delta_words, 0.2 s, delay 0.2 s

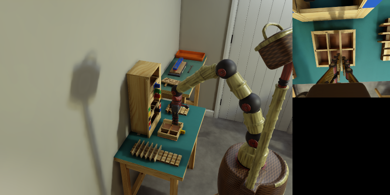R 186 1193 1409, 0 100 -1, 38 1 92, 5. Base. Camera 1268, -2 56 82, 100 3 0

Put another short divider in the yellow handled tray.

R left 1 down 3 tipaway 0 close 5 B500500500
